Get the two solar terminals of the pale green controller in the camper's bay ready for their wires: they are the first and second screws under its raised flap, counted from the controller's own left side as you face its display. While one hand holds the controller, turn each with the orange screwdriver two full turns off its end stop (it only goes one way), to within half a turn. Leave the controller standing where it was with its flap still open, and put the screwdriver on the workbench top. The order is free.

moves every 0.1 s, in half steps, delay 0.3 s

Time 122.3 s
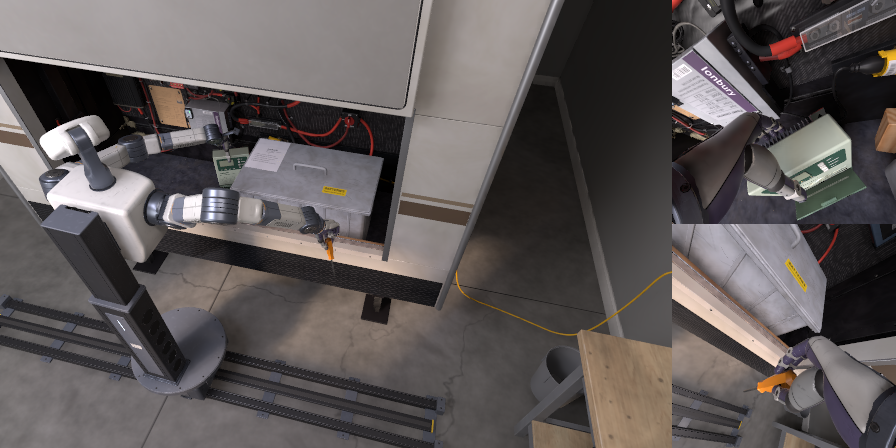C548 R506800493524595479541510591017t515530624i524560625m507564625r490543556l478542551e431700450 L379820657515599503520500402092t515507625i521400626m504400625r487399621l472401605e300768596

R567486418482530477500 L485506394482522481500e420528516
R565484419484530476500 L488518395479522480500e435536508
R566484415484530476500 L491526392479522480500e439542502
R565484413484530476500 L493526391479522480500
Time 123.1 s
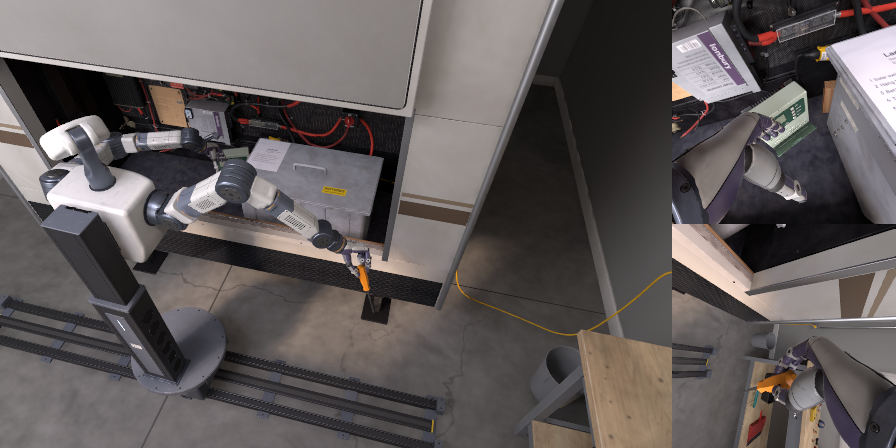C548 R534795459535578448577508563017t515530624i524560625m507564625r490543556l478542551e441699472 L377815618534592478493479402092t515507625i521400626m504400625r487399621l473403606e275777600

R533486447491516486500t503524491 L483526393484518480500
R514494480495506493500 L483524393485516482500
L481522394487516482500e460544475
L481520394487514482500e462542474
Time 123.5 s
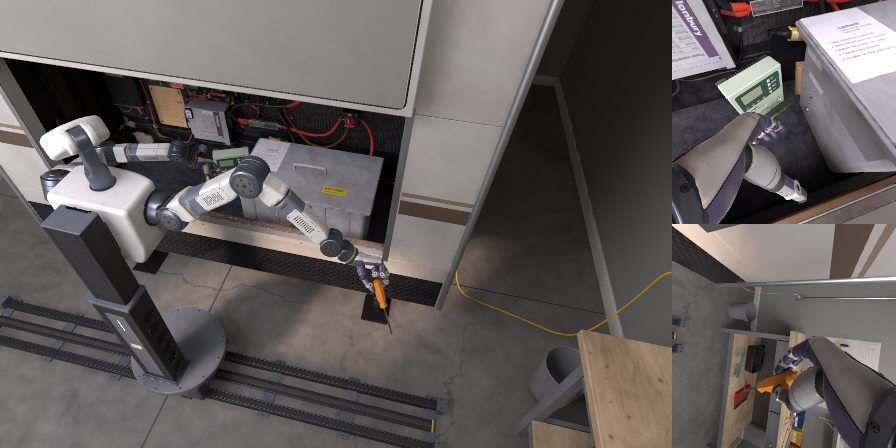C548 R545790441535567434588501547017t515530624i524560625m507564625r490543556l478542551e448706481 L375820596542583464478471407092t515507625i521400626m504400625r487399621l473403606e265786597

R498500501 L481520394487514482500e465544471
L480518392487514482500e468548467
L480516392487512483500e471548464
L478514393487510483500e475546463
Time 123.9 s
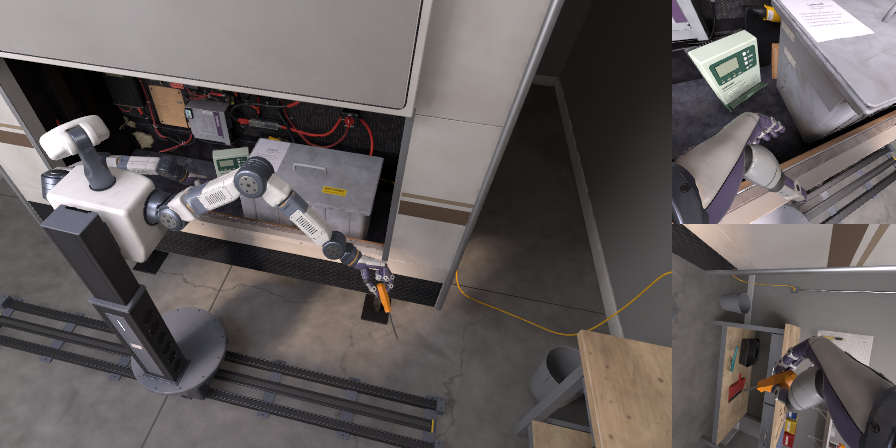C548 R546789440535566433589500546017t516530624i524560625m507563624r490543556l478542551e448706481 L372824573548573452464467413092t515507625i521400626m504400625r487399621l473403606e258795591

L478516393488510485500
L478522393488510485500
L480528396487508488500
L483530406488508490500e480546448
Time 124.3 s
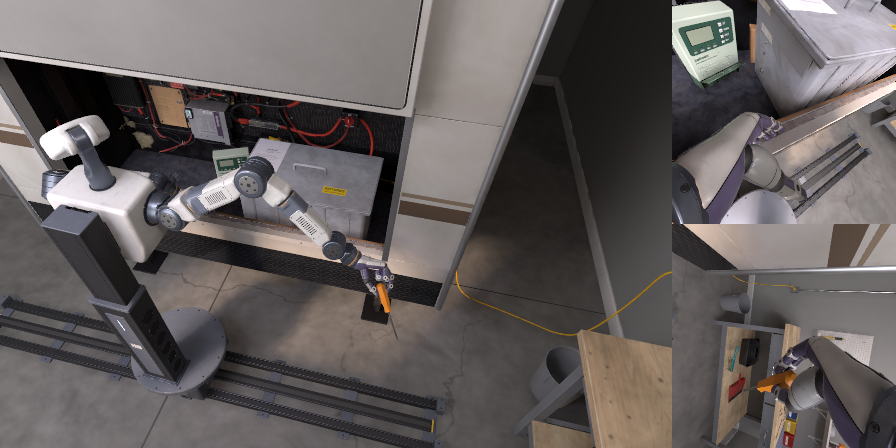C548 R546790440535566433589500546017t516530624i524560625m507563624r490543556l478542551e448706481 L368827551552563442453464419092t515507625i521400626m504400625r487399621l473403606e252805584

L490520440e488528468
L495508476497502497500e496510489
L499502498
hold
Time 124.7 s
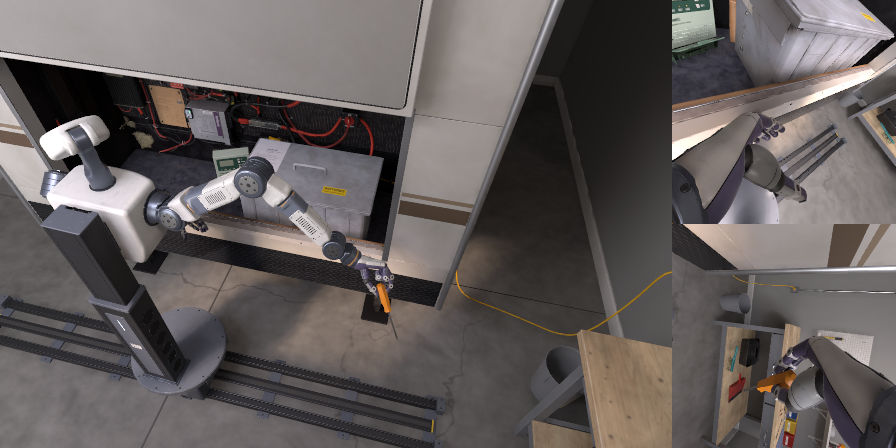C548 R546790440535566433589500546017t516530624i524560625m507563624r490543556l478542551e448706481 L364832531553554435446462425092t515507625i521400626m504400625r487399621l473402606e249814574

hold
Rt501525491
hold
B500497500
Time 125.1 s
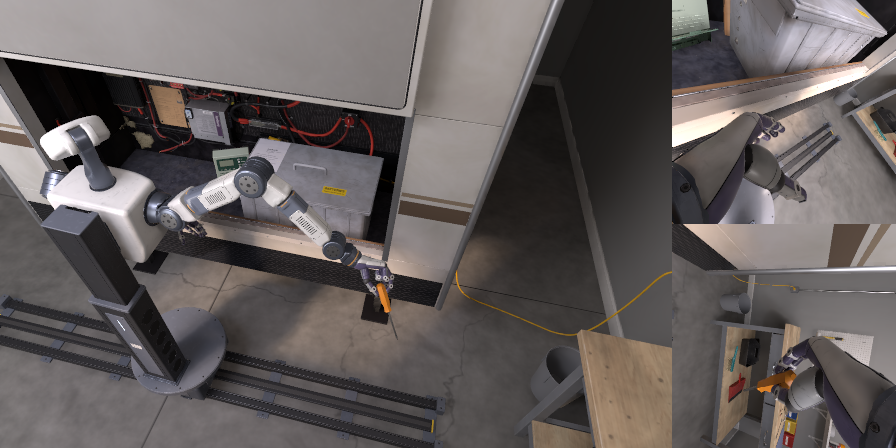C548 R546790440535566433589500546017t516530624i524560625m507563624r490543556l478542551e448706481 L364833530553553434445462425092t515507625i521400626m504400625r487399621l473402606e249815574

B500491500
B501485500
B501479500
B500474500
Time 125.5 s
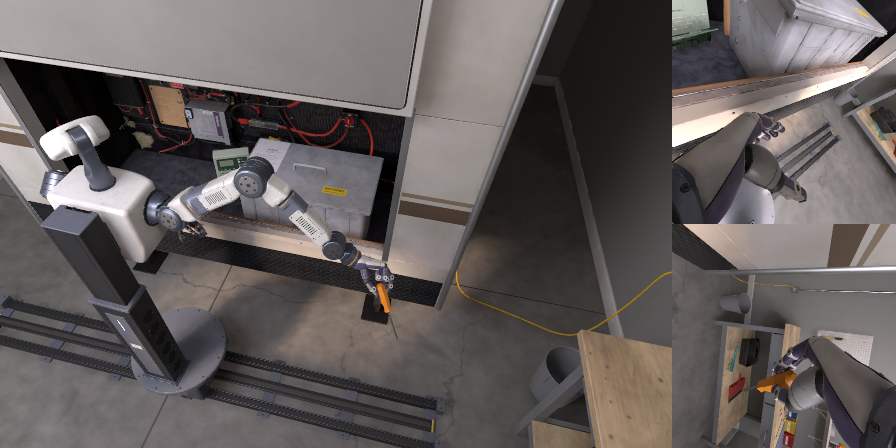C548 R546789440535565433589500546017t516530624i524560625m507563624r490543556l478542551e449706481 L364832530553553434445462425092t515507625i521400626m504400625r487399621l473402606e250815573

B501468501
B502463501
B501458500
B501454500
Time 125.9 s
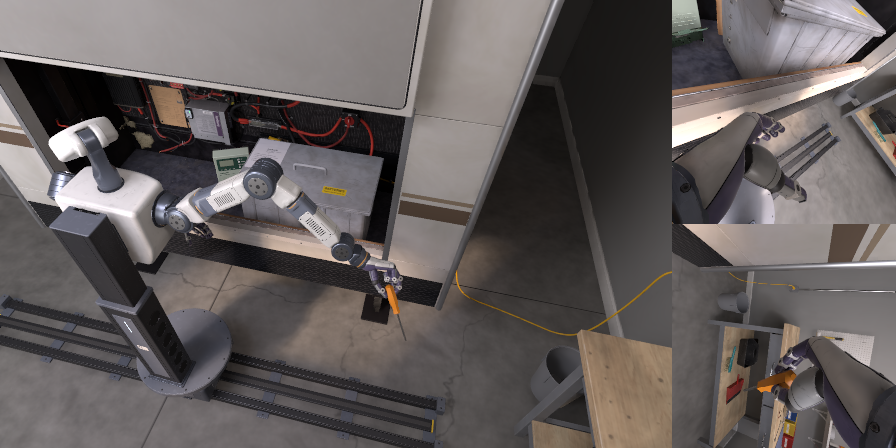C548 R556790438535565433589500546017t516530624i524560625m507563624r490543556l478542551e460706479 L374833528553553434445462425092t515507625i521400626m504400625r487399621l472402606e261815571

B502450501
Rt500524491m499485493 B502445501
B501441500
B501438500
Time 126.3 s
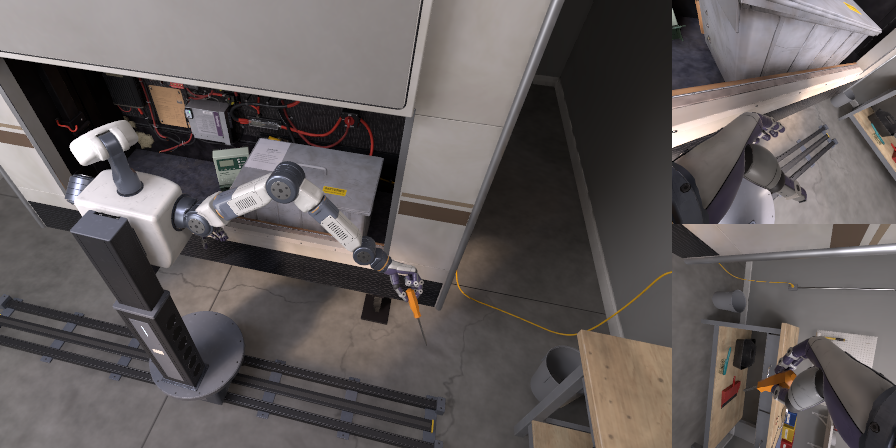C548 R575790434535566433589500546017t516530624i524560625m507563624r490543556l478542551e480706474 L392832523553553434445462425092t515507625i521400626m504400625r487399621l472402605e280815566

B502435501
B503432501
B502430501
B501429501
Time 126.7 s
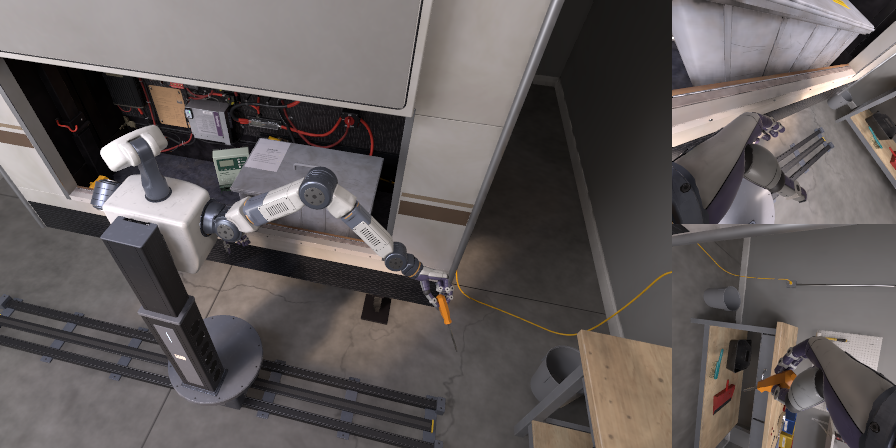C548 R600790428535566433588500547017t516530624i524560625m507564625r490543556l478542551e506706468 L418832518553553434446462425092t515507625i521400626m504400625r487399621l472401605e306815560

B502427501
B502426500
B502427500
B502427501
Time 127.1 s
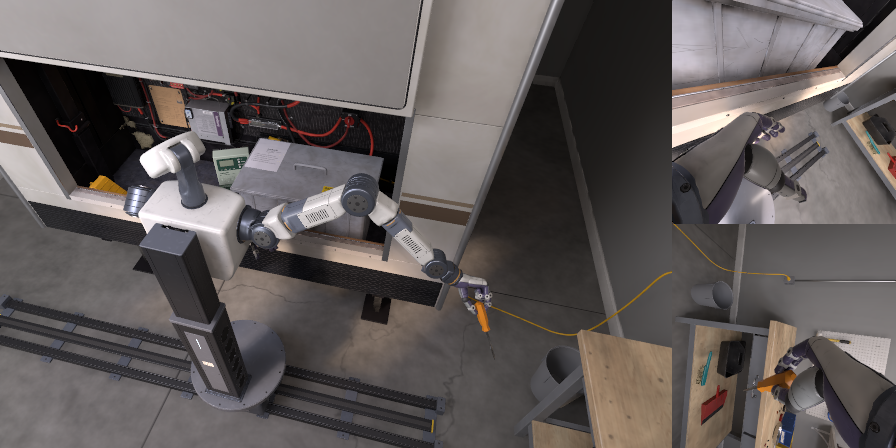C548 R630789422535565433588500547017t516530624i524560625m507564625r490543556l478542551e536706462 L448833511554553434446462425092t515507625i521400626m504400625r487399621l472401605e336815553

B502427501
B502428501
B501431501
B501432501
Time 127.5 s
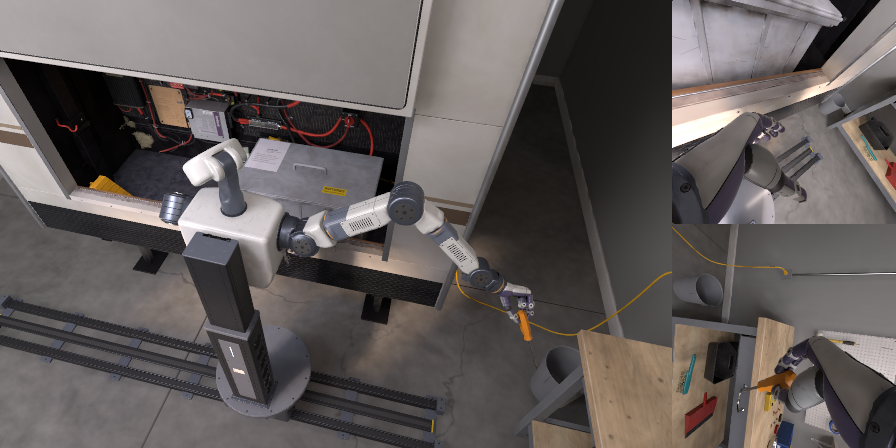C548 R662790416535566433588500547017t516530624i524560625m507564625r490543556l478542551e568706455 L479833504554553434446462425092t515507625i521400626m504400625r487399621l472401605e368815546

B502435500
B502438500
B501441501
B501445501
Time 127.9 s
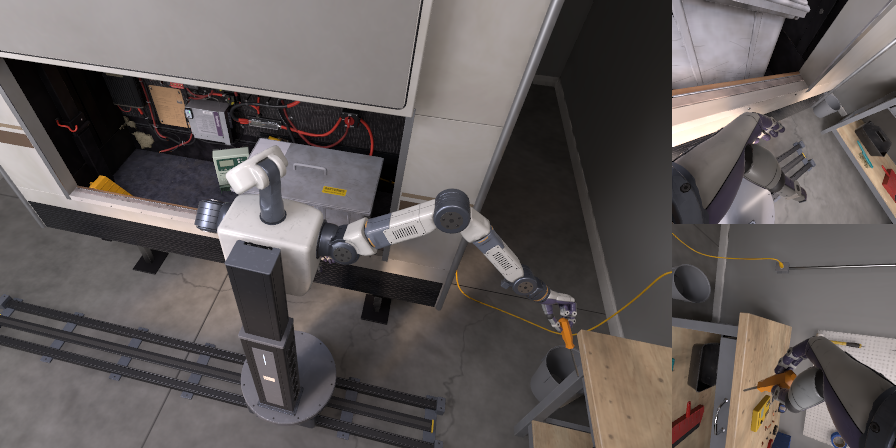C548 R692790409536566433588500547017t516530624i524560625m507564625r490543556l478542551e597706449 L509833497554553435446462425092t515507625i521400626m504400625r487399621l472401605e396815539

B501449500
B501452500
B501457501
B501463501
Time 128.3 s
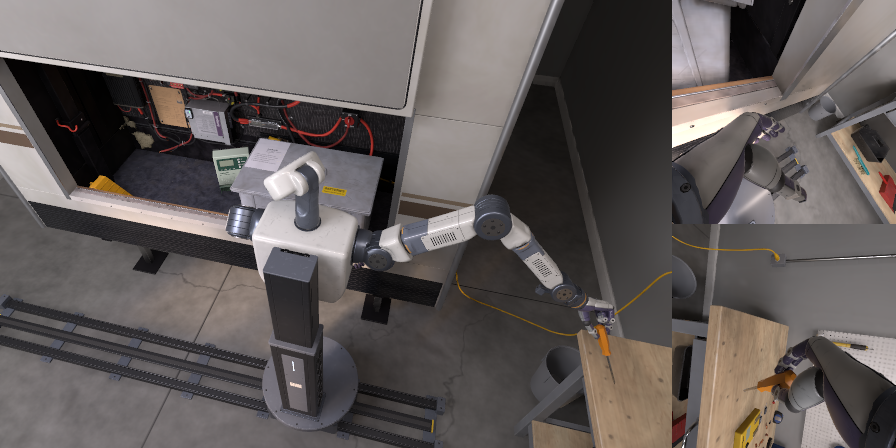C548 R717790404536566434588500547017t516530624i524560625m507564625r490543556l478542551e621706443 L533833491554553435446462425092t515507625i521400626m504400625r487399621l472401605e420815533

B501468500
B500473500
B500479500
B500484500
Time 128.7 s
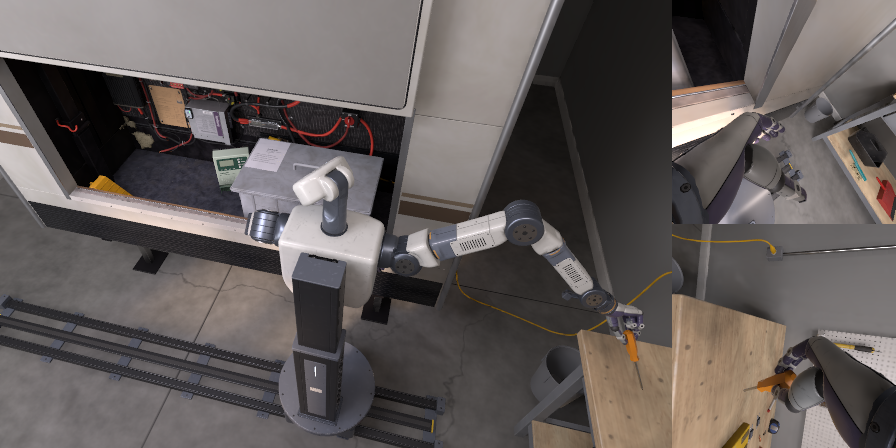C548 R735790400536566434588500548017t516530624i524560625m507564625r490543556l478542551e637706440 L551833488554553435446462425092t515507625i521400626m504400625r487399621l472401605e437815530

B500490500
B500496500
hold
hold
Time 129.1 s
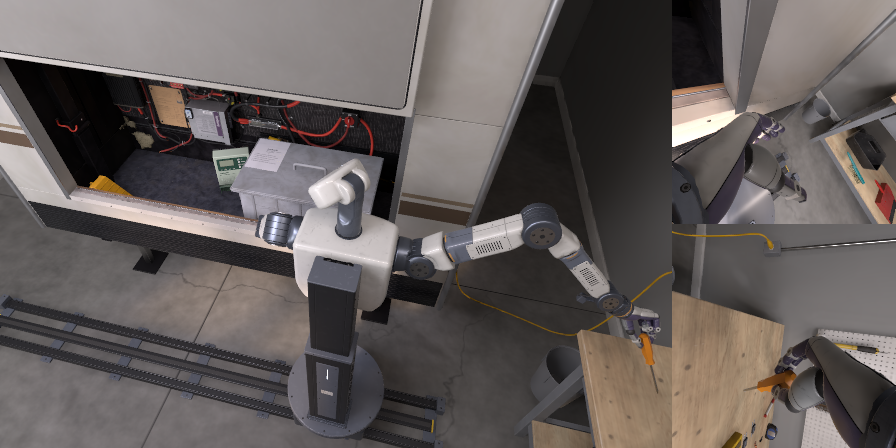C548 R743790398536566434588500547017t516530624i524560625m507564625r490543556l478542551e644706438 L559833485554553435446462425092t515507625i521400626m504400625r487399621l472401605e444815528

hold
hold
hold
hold
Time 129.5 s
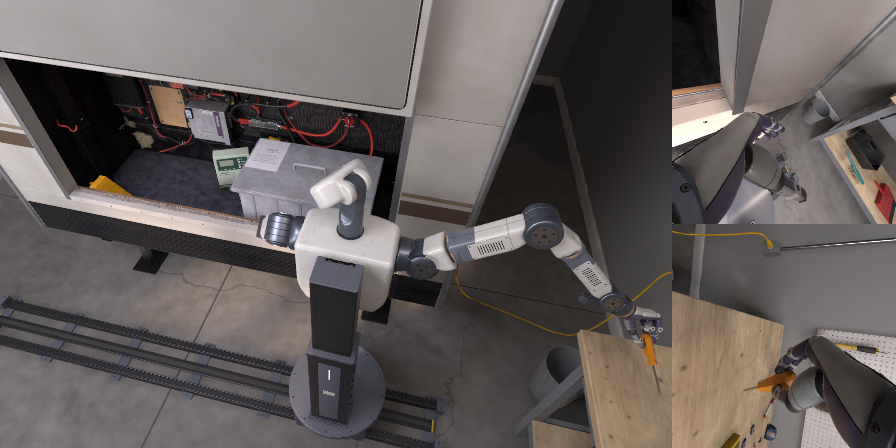C548 R743789398536565434588500547017t516530624i524560625m507564625r490543556l478542551e644706438 L559832485554553435446462425092t515507625i521400626m504400625r487399621l472401605e444815528

hold
R498522501
R500548500
R500566500
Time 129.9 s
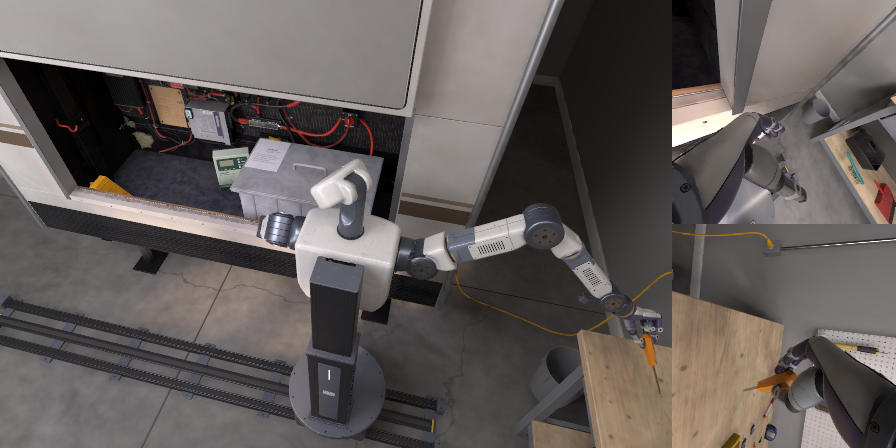C548 R743790398536566434588500548017t516530624i524560625m507564625r490543556l478542551e644706438 L560833485554553435446462425092t515507625i521400626m504400625r487399621l472401605e444815528

R502564499
R500564500
R498562501
R498562501
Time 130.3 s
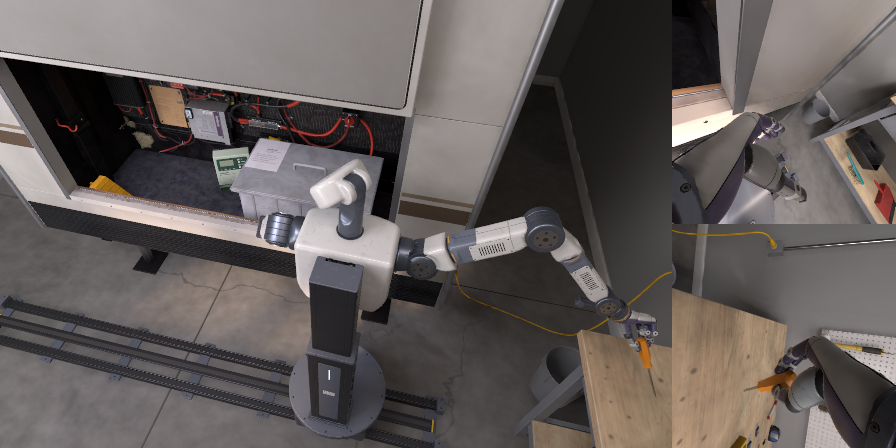C548 R743799398536566434588500547017t516530624i524560625m507564625r490543556l478542551e648712438 L560833485554553435446462425092t515507625i521400626m504400625r487399621l472401605e444815528

R500562500e520546503
R502562499
R500558500t501526491m498485494
R500548500
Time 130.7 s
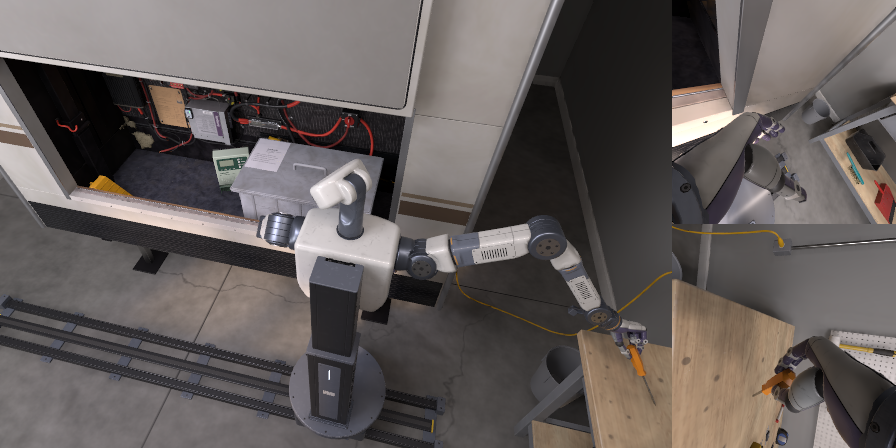C548 R743812398536565433588500547017t516530624i524560625m507563624r490543556l478542551e653721438 L559833485554553435446462425092t515507625i521400626m504400625r487399621l472401605e444815528

R497538499
R500522500
hold
Rt502524490i498493497
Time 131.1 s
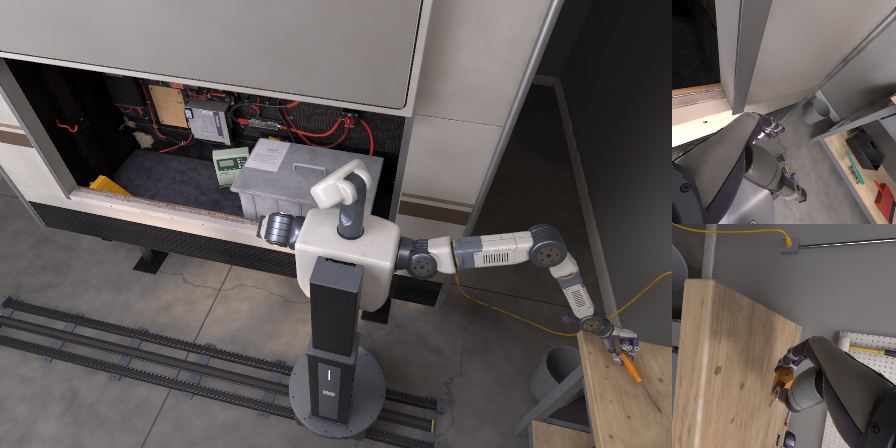C548 R743822398536565433588500547016t515530624i524560625m506563624r490543556l478542551e655729438 L560833485554553435446462425092t515507625i521400626m504400625r487399621l472401605e444815528

hold
hold
Rt502526490i498491497
Rt502528489i498490497m500484494
